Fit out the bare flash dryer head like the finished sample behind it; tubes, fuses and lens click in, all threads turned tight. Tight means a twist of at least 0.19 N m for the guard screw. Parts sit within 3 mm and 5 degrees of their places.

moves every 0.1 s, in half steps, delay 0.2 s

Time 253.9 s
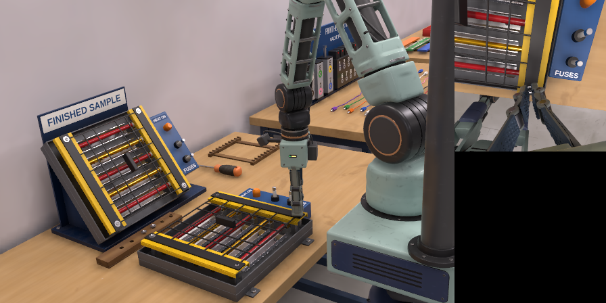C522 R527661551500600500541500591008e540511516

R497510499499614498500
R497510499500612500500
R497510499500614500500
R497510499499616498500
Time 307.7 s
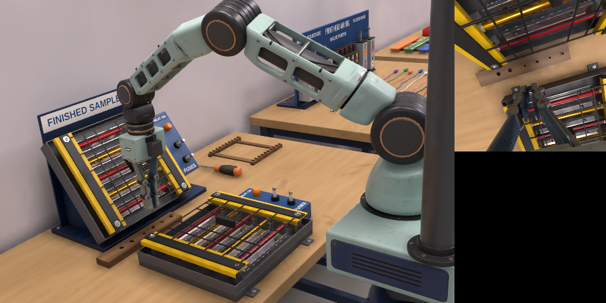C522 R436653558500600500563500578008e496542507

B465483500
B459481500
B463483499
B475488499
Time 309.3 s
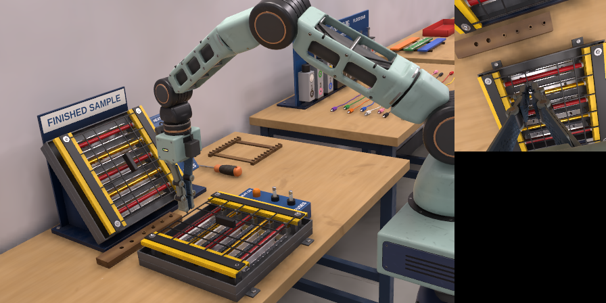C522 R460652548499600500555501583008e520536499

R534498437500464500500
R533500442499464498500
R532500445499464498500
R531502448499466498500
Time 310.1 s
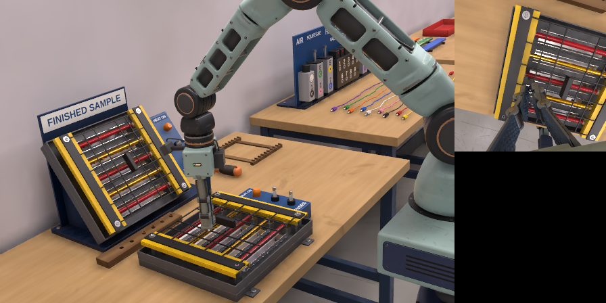C522 R475652523500600500504500600008e531521490

R538506439501464497500
R540508435500466500500
R541510433500468500500
R533510447499476498500
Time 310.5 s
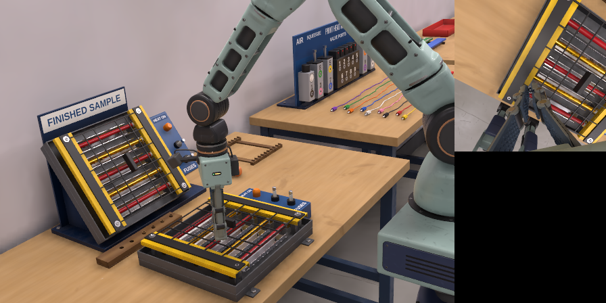C522 R483653510500600500477500597008e537516486

R519510462499484498500
R510508482499492498500
hold
hold
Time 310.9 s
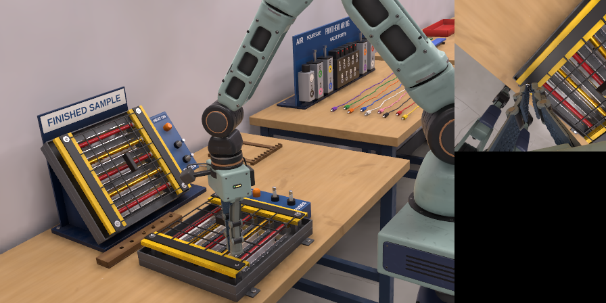C522 R489655500500600500462500592008e538514483

R500500500500500500500
hold
R500502500
R498510501
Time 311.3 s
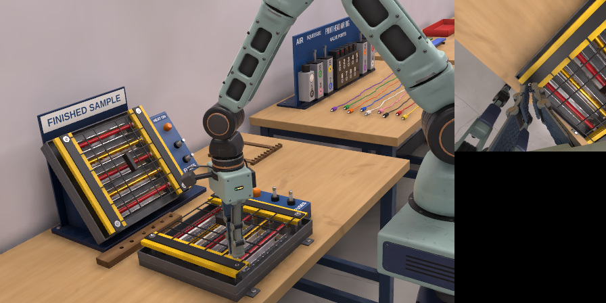C522 R489656500500600500461500592008e538514483

R497518499
R499518498
R500514500
R500512500
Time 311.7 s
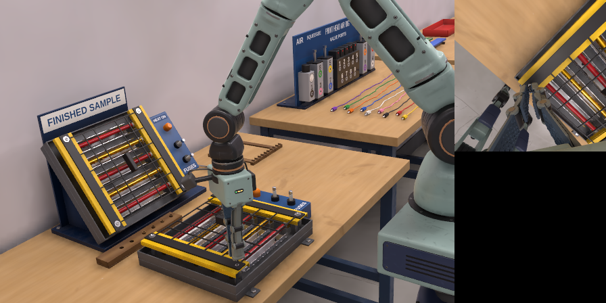C522 R489658500501600500461500592008e536516484

R500512500
R500508500
hold
hold
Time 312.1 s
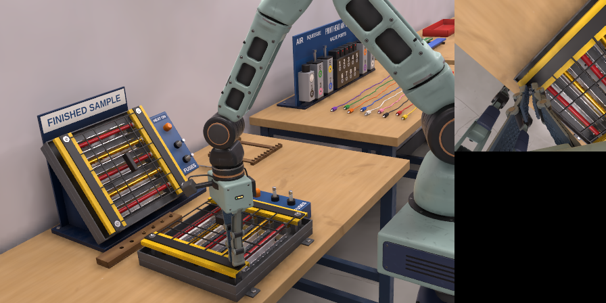C522 R489661500500600500461500592008e535517484

R500506500500514500500
R500508500500532500500e491504485
R499510498500560500500e489506474
R499510498500586500500e488506470
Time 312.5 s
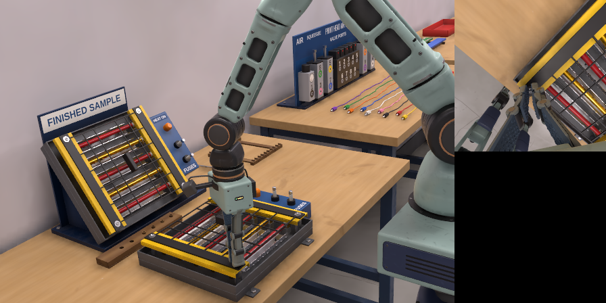C522 R489661500500600500468500595008e534517483

R501510497500598500500e487508468
R501510497500602500500e486510466
R501510497499602498500e486512466
R501510497499600498500e485512467
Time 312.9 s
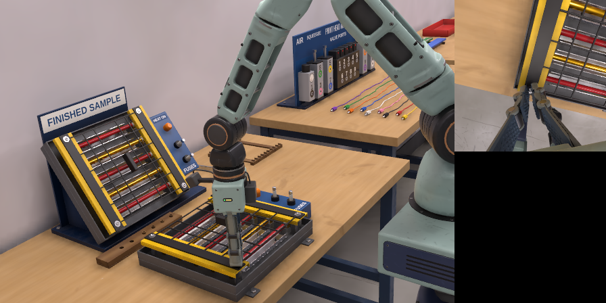C522 R489661500500600500530500595008e533518476

R501510497499602498500e485512464
R501510497500600500500e485514464
R500510496500602500500e487516463
R500510496499602498500e484518463
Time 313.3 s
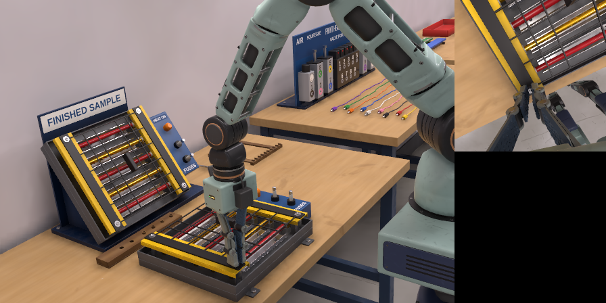C522 R489661500500600500587500550008e531519469

R500510496499600498500
R500512496499602498500
R500512496499602498500
R500512496499600498500
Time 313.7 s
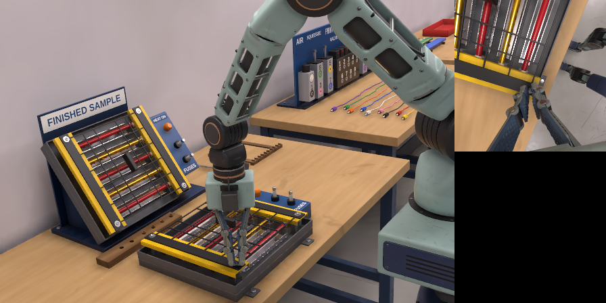C522 R489661500500600500597500476008e528522461

R500512496500600500500
R500512496500600500500e485528457
R500512496499600498500
R500512496499602498500
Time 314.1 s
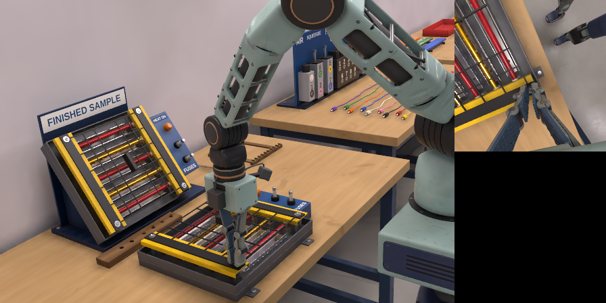C522 R489661500499600500555501416008e527526453

R500512496499600498500
R500512496499594498500
R500512496499560498500
R500512496499522498500
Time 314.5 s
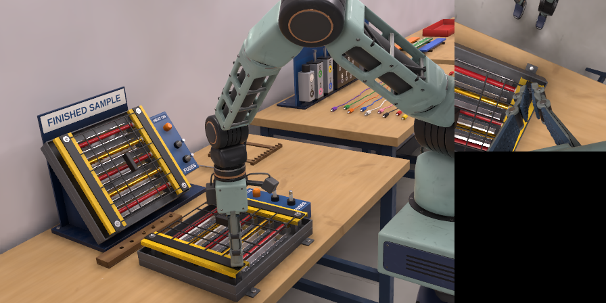C522 R489661500499600500484500401008e525531446

hold
hold
R500502496500492500505
R500494496500478500500
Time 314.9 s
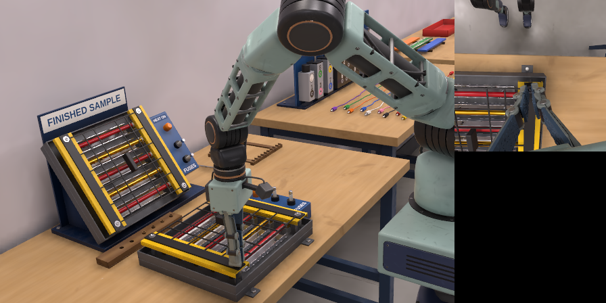C522 R489661500499600500467500406008e525532445

R499494498500444500500
R500496500500414500500e507480526
R498498501500400500500
R500500500500394500500
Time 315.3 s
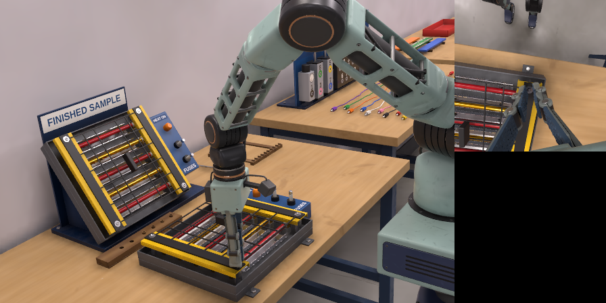C522 R489660499500600500496500400013e526528448

R500500500500396500500
R500500500500394500500
R498500501498394501500
R498500501498394501500e509484537
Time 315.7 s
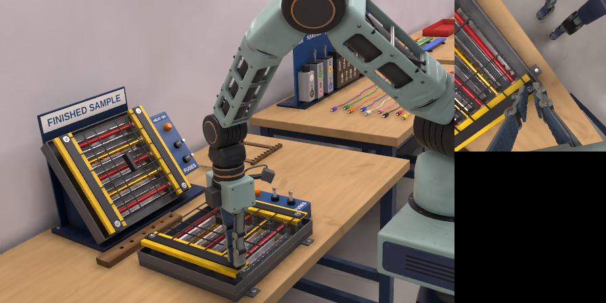C522 R489660499500600500575500433013e528524456

R500500500501394502500
R502500499501396502500
R501500502500398500500
R499500503500396500500
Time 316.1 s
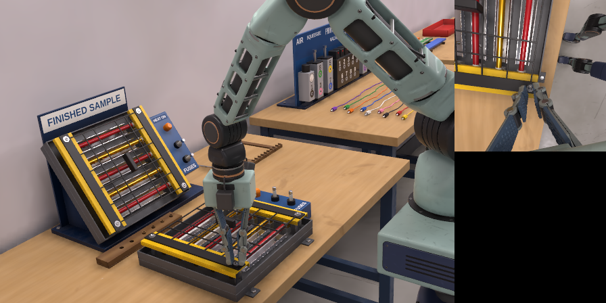C522 R488660499500600500600500497013e531520464

R498500501500396500500
R500500500500394500500
R500500500500398500500
R500500500500398500500
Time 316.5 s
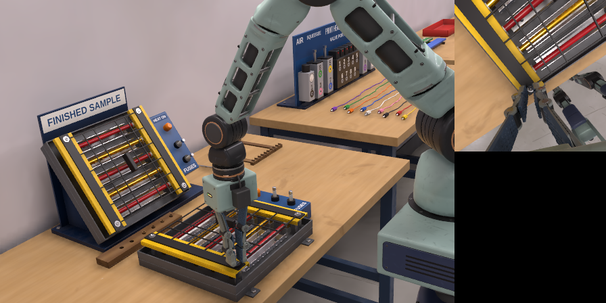C522 R489660500500600500572500569013e532518473

R500500500500394500500
R500500500500396500500e507496531
R500500500500394500500
R500500500500396500500
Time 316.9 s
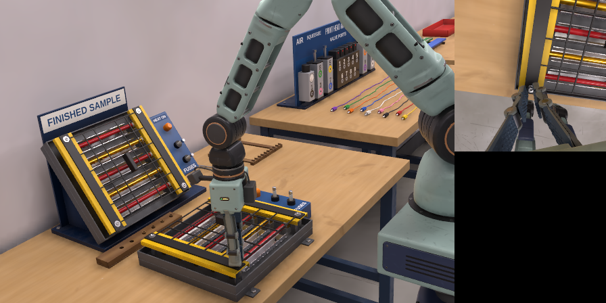C522 R488660500500600500502500600013e534517480

R501500502500396500500
R501500502500396500500
R500500500500396500500
R500500500500396500500e506502529
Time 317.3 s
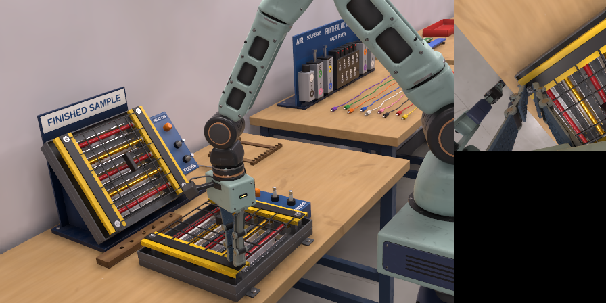C522 R489660500500600500430500572013e536516488

R500502500500396500500
R500502500500400500500
R501508502500432500500
R500514500500472500487
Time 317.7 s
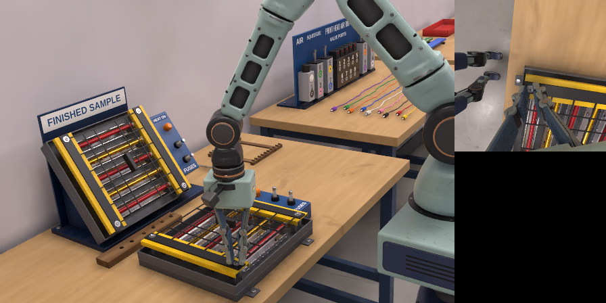C522 R488660499500600500400500502013e538517495

R499510498500534500500
R499510498500584500500
R499510498498608501500
R499510498498616501500
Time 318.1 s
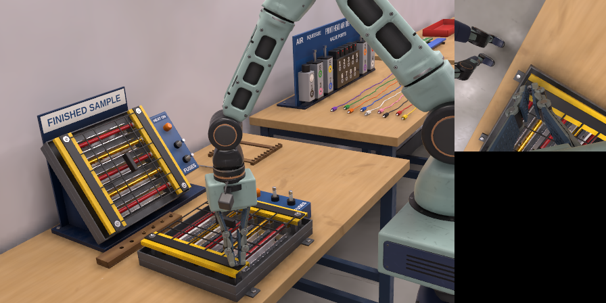C522 R489661500500600500400500499008e537517493

R499510498499616498500e483504457
R498510497499614498500
R498510497500614500500
R498510497500614500500
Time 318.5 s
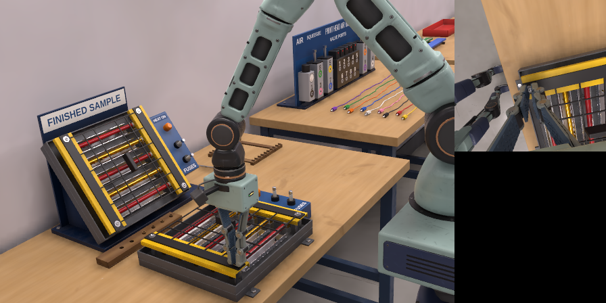C522 R489661500500600500431500573008e535517486

R498510497500614500500
R498510497500616500500
R498510497499612498500
R499510498499612498500
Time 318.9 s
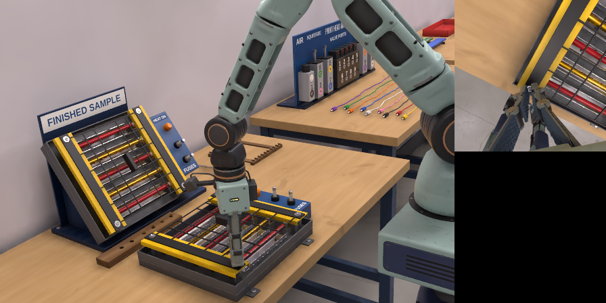C522 R489661500500600500508500600008e533518478

R499510498500614500500e483514457
R499510498500612500500e484516456
R499510498500616500500e484518456
R499510498500616500500
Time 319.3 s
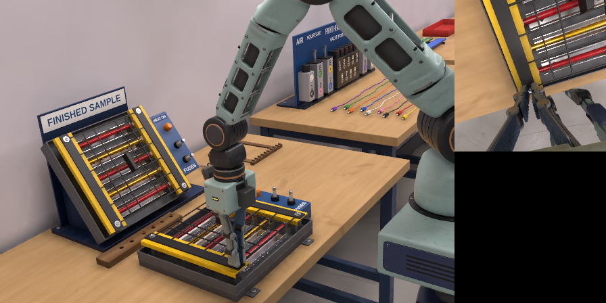C522 R489661500500600500578500562008e531519469

R499510498499612498500
R499510498499614498500
R499510498499614498500
R501510497499616498500
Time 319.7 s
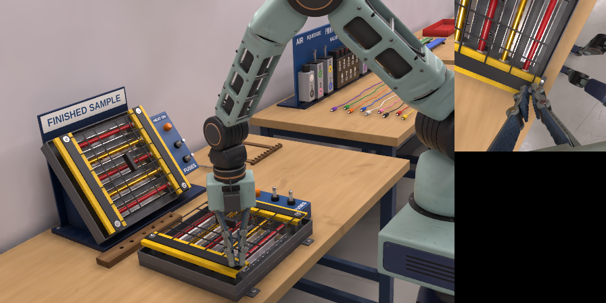C522 R489661500500600500599500484008e528522461

R501510497501616497500e484530451
R501510497501614497500e483532449
R501510497501612497500e485532453
R502510496499614498500e487532456
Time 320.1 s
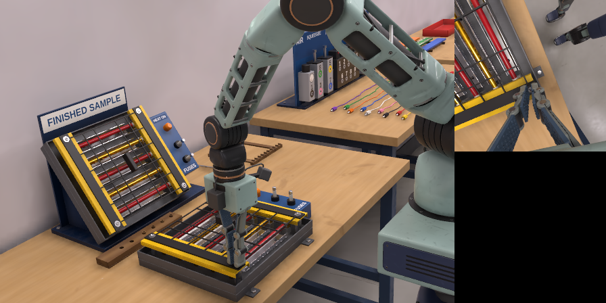C522 R488661500500600500554500416008e526527452

R502510496499614498500e486534459
R502510496501614497500
R502510496501612497500
R502510496499606498500
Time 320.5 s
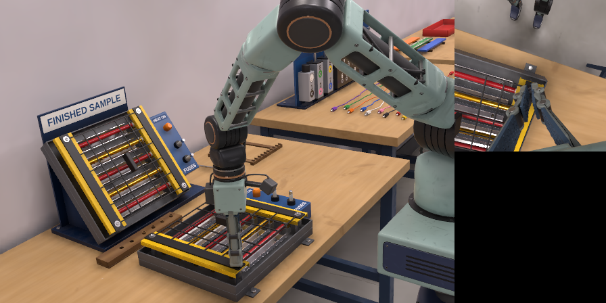C522 R488661500499600500474500403008e524533444

R501510494499568498500
hold
R501510494499506498500
hold
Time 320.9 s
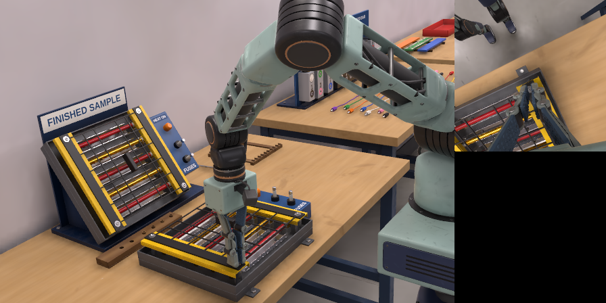C522 R488661500499600500424500435008e523537439

R501508494499500498510
R501502494499494498505
R501494494500480500500
R501494497498446501500e507484512
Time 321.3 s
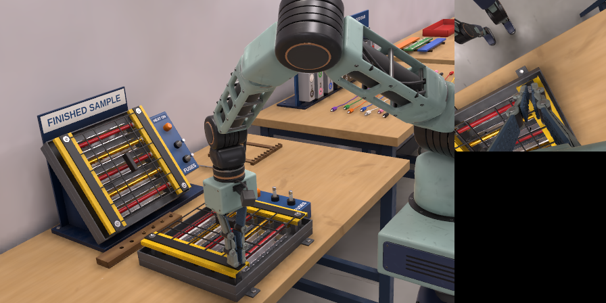C522 R488661500500600501425500434009e523536439

R498496501498412501500
R498498501500396500500
R497498499501392502500
R499500498499392503500
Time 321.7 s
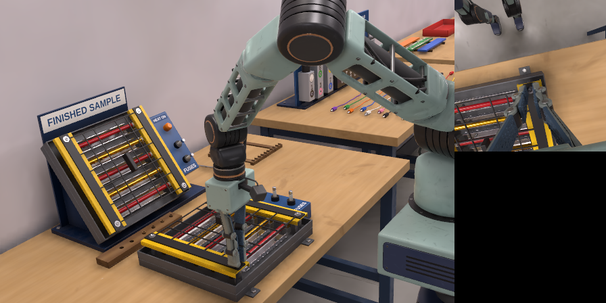C522 R489660500500600500463500407013e525532444

R500500500498394501500e508476535
R501500502500392500500
R500500500501392502500
R500500500501392502500
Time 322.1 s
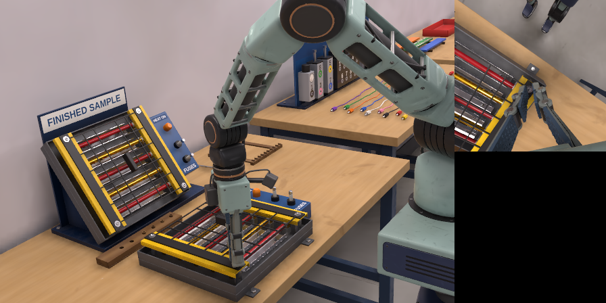C522 R489660500500600500542500409013e527526452

R500500500500394500500
R500500500500394500500
R498500501500394500500
R500500500500392500500e508486535
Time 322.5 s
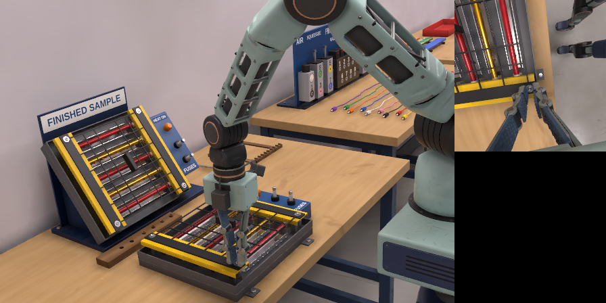C522 R489660499500600500595500468013e529522461

R500500500498394501500
R500500500500394500500
R501500502500392500500
R500500500500394500500
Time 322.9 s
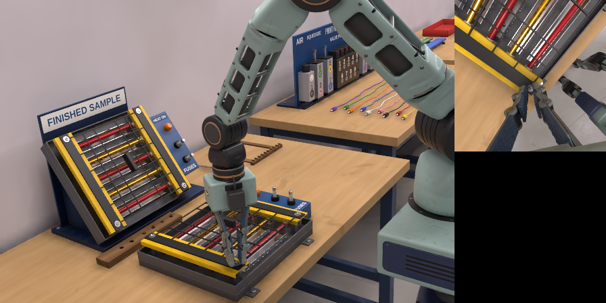C522 R489660500500600500588500547013e531519469

R500500500500392500500
R500500500500392500500
R500500500498396501500e507496531
R500500500498396501500
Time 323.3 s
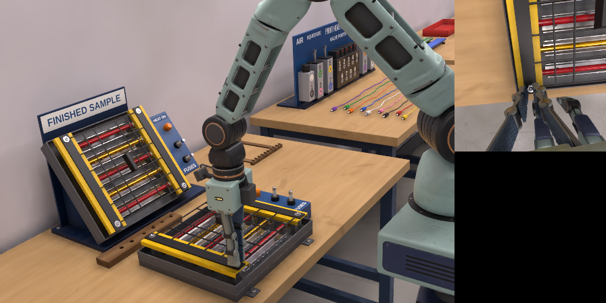C522 R489660499500600500527500596013e533517477

R500500500500394500500
R501500502501392502500
R499500503501392502500
R500500500500392500500
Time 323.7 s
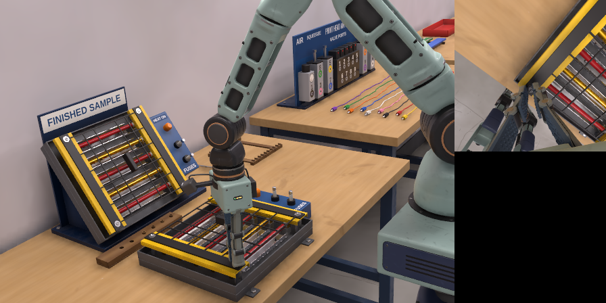C522 R488660499500600500450500587013e535516484

R500500500500394500500
R500502500500392500500
R500502500500400500500
R498508501500432500500
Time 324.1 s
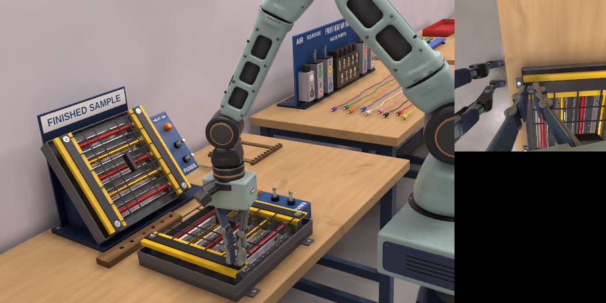C522 R489660500500600500403500523013e537517492

R500514500500472500487
R500510500500532500500
R502510499500584500500e486502466
R499510498500608500500e484502458
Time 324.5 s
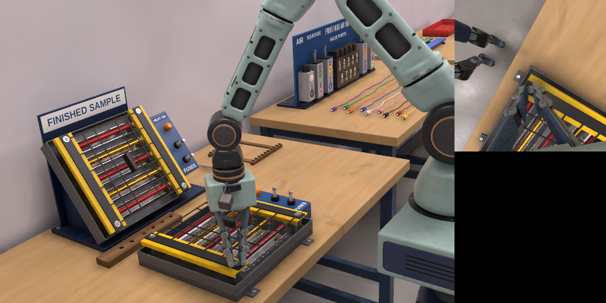C522 R489661500500600500401500485009e537517495

R499510498500612500500e485504460
R499510498500614500500e484504463
R499510498500612500500e485506464
R499510498499614498500e484506463
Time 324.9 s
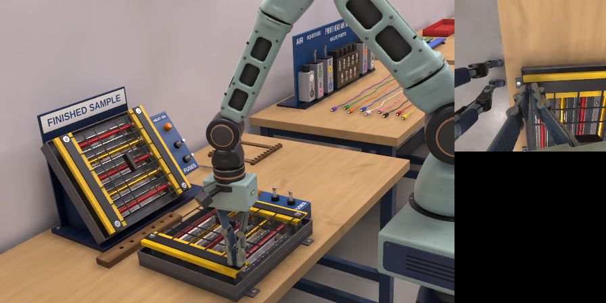C522 R489661500500600500419500559008e535517486

R499510498499616498500e483508461
R499510498500614500500e485508460
R499510498500612500500e486510462
R499510498500616500500e485510460
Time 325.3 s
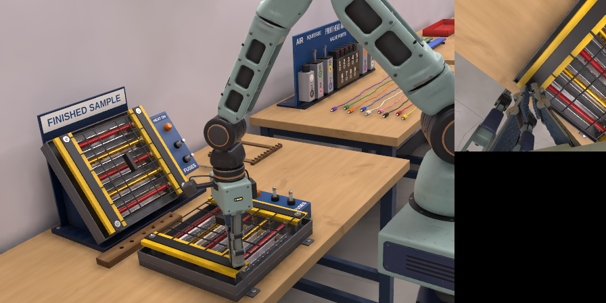C522 R489661500500600500488500599008e533518479

R499510498499616498500e485512460
R499510498499612498500
R499510498500612500500
R499510498500612500500
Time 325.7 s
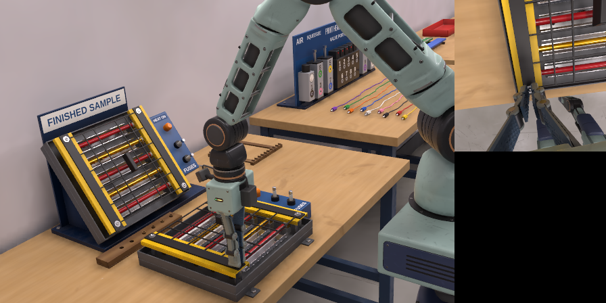C522 R489661500500600500566500575008e531519470

R499510498499616498500
R499510498499614498500
R501510497499616498500e482524452
R501510497502612499500
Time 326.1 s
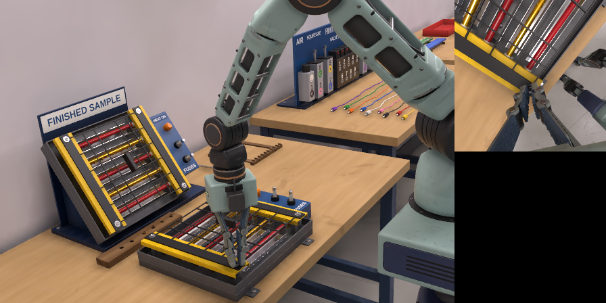C522 R489661500500600499600500502008e529522463

R501510497501612497500
R501510497499614498500
R501510497499614498500
R501510497501612497500
